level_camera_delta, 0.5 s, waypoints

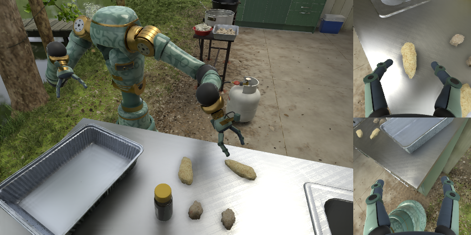R -376 409 671, 42 60 -68, -90 17 -40, 83, tips 0 -50 96, 0 49 97. L 172 447 431, 46 70 -54, -75 -1 -66, 58, tips 0 35 97, 0 -34 97. Camera 1436, 1 62 79, 100 -1 0

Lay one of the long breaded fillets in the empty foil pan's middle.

R500500500500500500500 L516526487501477499501t500500500i500500500
